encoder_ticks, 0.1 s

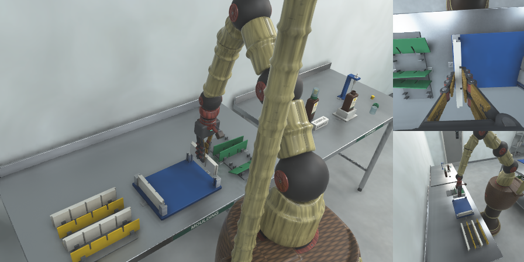R joints 3 43 0 117 1 17 -15, 564 -30 115, 4 0 -100, -19 98 -1, 16. Torso joints 424. Base. Camera -391 543 1052, 70 -39 -59, -44 -89 6
2087,2542,2049,3377,2060,2240,1875,16,424,0,0,2048

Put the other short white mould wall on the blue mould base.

2087,2545,2051,3376,2060,2236,1876,8,424,0,0,2048
